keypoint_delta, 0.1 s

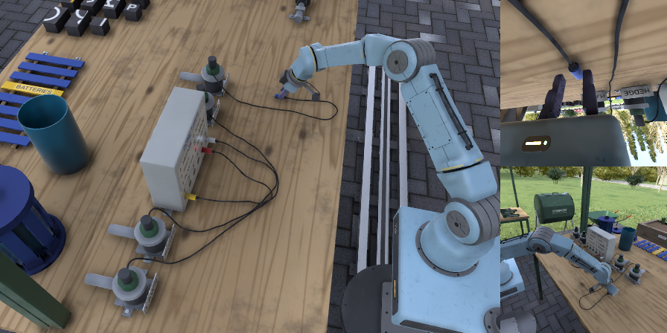R 134 990 1019, -40 91 11, -25 0 -97, 28. Camera 1018, 2 81 58, 100 -2 0

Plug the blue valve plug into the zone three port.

R500512502500500500500500500
